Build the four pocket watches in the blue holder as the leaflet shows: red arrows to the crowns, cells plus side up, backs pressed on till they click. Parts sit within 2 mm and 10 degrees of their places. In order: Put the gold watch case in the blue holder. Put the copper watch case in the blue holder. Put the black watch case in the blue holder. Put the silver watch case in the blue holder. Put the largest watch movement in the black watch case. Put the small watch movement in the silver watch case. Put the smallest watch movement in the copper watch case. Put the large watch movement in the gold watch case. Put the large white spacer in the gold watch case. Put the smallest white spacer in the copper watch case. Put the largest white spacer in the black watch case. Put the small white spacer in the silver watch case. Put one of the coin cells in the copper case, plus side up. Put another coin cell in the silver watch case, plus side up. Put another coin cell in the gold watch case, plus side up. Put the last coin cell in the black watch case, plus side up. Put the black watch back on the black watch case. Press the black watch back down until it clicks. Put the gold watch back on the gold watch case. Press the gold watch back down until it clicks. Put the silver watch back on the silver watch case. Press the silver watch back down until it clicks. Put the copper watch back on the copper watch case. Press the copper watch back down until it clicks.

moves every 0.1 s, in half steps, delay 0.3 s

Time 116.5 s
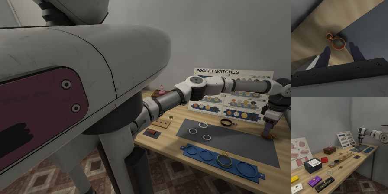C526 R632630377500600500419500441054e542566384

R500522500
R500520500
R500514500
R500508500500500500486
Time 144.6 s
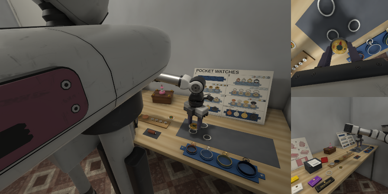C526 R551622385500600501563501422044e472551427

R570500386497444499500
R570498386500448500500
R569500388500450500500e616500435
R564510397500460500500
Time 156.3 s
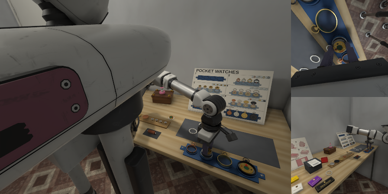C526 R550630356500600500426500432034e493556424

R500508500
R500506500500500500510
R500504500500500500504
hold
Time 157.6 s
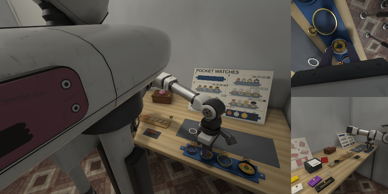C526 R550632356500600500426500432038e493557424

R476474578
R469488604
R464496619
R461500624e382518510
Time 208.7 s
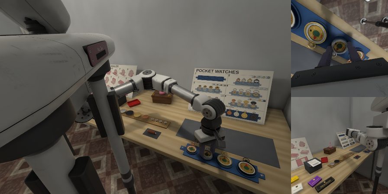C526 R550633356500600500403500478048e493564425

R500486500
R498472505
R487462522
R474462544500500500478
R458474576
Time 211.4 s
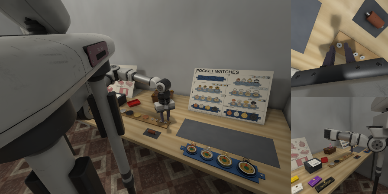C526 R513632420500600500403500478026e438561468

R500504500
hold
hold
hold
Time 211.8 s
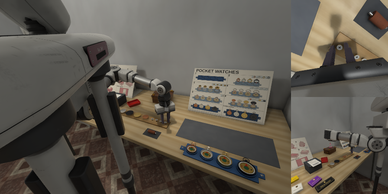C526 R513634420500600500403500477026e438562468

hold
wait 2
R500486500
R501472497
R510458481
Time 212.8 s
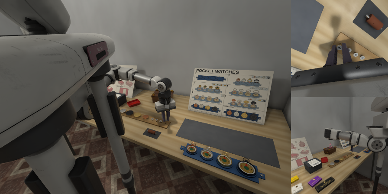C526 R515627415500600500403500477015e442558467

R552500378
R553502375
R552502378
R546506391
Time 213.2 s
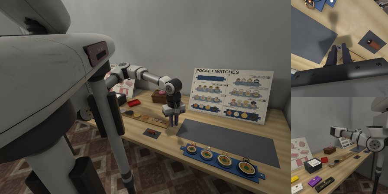C526 R525624392499600500403500477015e463557456

R540512408
R526520439
R512526470
R503518490
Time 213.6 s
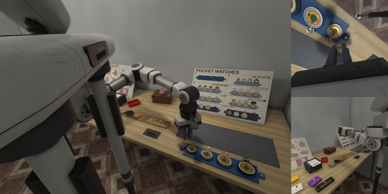C526 R535626369499600500403499478015e481558441

R502508499
hold
hold
hold
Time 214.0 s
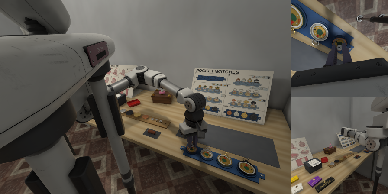C526 R536629365500600500403500477015e484560438

R498504501
R500508500
R500512500
R500514500
R500512500
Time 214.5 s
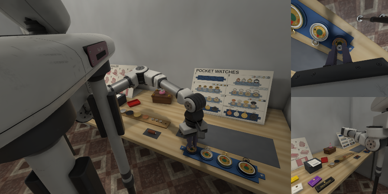C526 R536630365500600500403500477015e484560438

R500510500
R500506500
R500504500500500500510
R500502500500500500505
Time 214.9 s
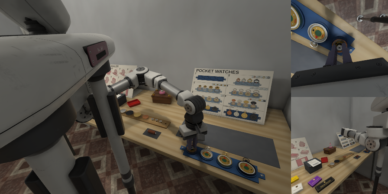C526 R536633365500600500403500477015e484562438

hold
hold
hold
hold
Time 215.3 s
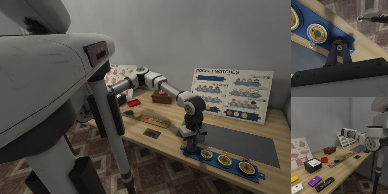C526 R536633365500600500403500477015e484562438

hold
hold
R500486500
R499474503
R491464516
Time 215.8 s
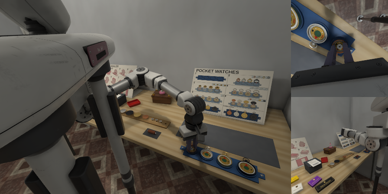C526 R536633365500600500403500477020e484562438

R480464537500500500506
R465472567
R454484588
R447494603
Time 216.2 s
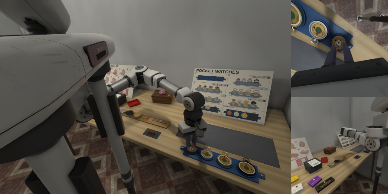C526 R534627369500600500403500478020e481558441

R445500609e405506572
R443500609
R441502610
R441500610
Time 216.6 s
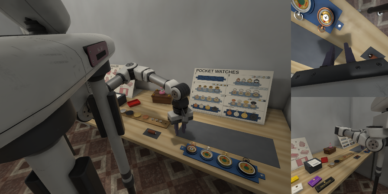C526 R524625389500600500403500478026e464557456

R444502607
R451508596
R459514579
R476522550
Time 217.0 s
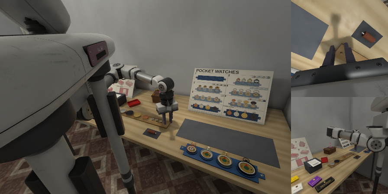C526 R512625412500600500403500478026e441558467

R490524523
R496518506
hold
hold
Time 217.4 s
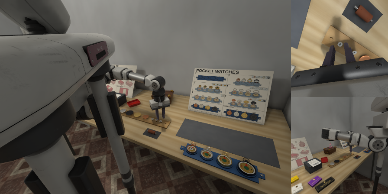C526 R506629424500600500403500478026e429560470

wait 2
R501506502
R501514502
R500518500
R500518500
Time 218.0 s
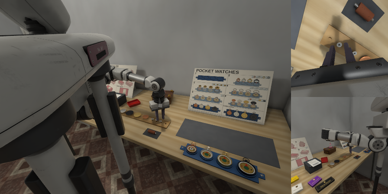C526 R506630424500600500403500478026e429560470

R500514500
R502510499500500500486
hold
R500502500
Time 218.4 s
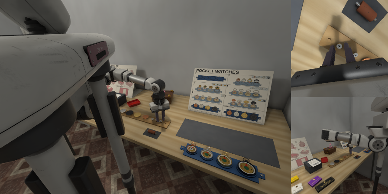C526 R506633424500600500403500477026e430562470

hold
hold
hold
hold
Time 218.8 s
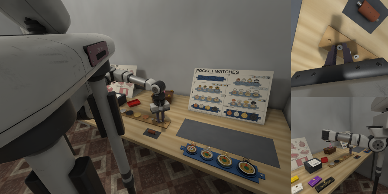C526 R506634424500600500403500478015e430562470

hold
R500488500
R501474497
R510458486
R522452468
R539462440
R556478415
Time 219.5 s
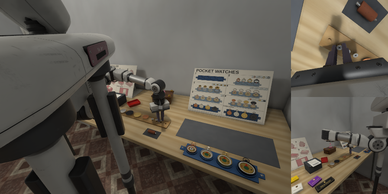C526 R506631423500600500403500477015e430560470

R566492398
R569498395
R569500395
R571500394
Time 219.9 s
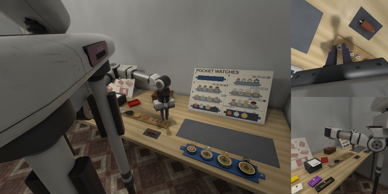C526 R515624410499600500403500477015e448557464

R570502392
R569502393
R569500393
R569502395
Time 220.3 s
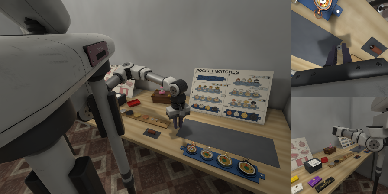C526 R530624387499600500403499478015e471557450

R563508406
R551516425
R532522454
R516526479
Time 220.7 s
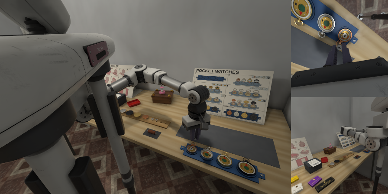C526 R544624365499600500403499478015e489559432

R506518493
hold
R500500500
hold
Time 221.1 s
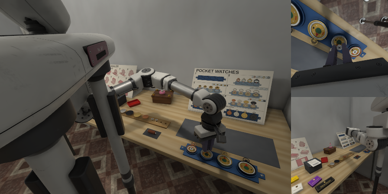C526 R550629356500600500403500477015e493562425

hold
R500506500
R500510500
R500514500
R500516500
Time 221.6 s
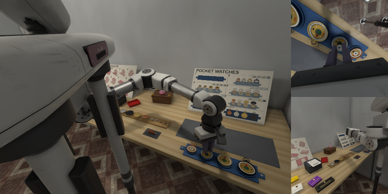C526 R550629356500600500403500477015e493562425

R500516500
R498512501
R499508503
R501506502500500500510
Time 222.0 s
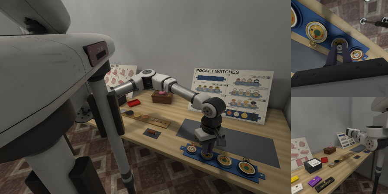C526 R550632356500600500403500478015e493564425

R500502500500500500503
hold
hold
hold
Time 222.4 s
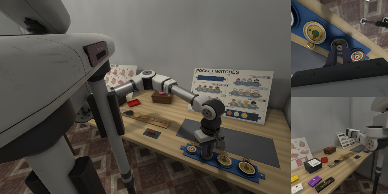C526 R550634357500600500403500477015e493564425

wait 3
R500498500
R500492500
R500484500
R499476503
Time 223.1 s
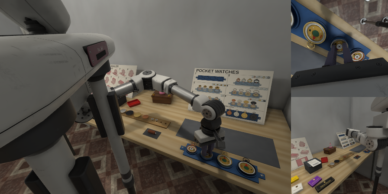C526 R550634356500600500403500478018e493564425

R486466520
R471460543500498500508
R452468572500496500500
R435484593500494500500
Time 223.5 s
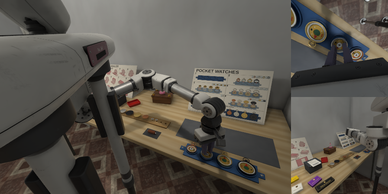C526 R550630357500600500403500478018e492562427

R427496607500492500500
R424500610500492500500
R422500611501492502500
R420500611501492502500e389502580
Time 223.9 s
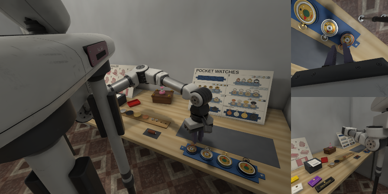C526 R539624373500600500403500475026e478557444

R422500611501490502500
R423502613501490502500
R422500611501492502500
R423502608500492500500
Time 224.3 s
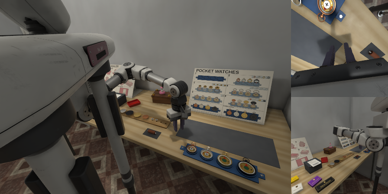C526 R522624396501600500405501469026e456557461

R430508599500494500500
R442516584499494503500
R463522555
R482526526
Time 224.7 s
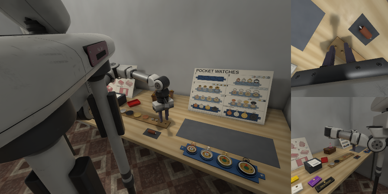C526 R506625419501600500407501463026e429557469

R495520508502500499500
hold
hold
hold
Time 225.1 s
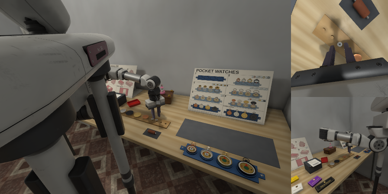C526 R499630428500600500408499461026e421559471

hold
R502506499
R502514499
R500518500
R500518500
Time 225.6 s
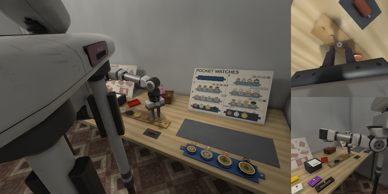C526 R499630429500600500408500461026e421559471

R500514500
R500508500500500500486
R500504500
hold
